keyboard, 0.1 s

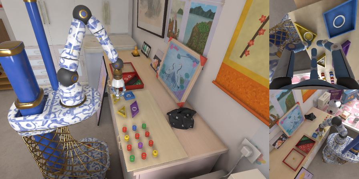R -91 665 888, 0 100 0, 86 0 -51, 19, tips 0 -18 146, 15 8 146, -15 8 146. Base. Camera 723, 2 56 83, 100 -4 0

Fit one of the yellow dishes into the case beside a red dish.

> d1 f6 x1
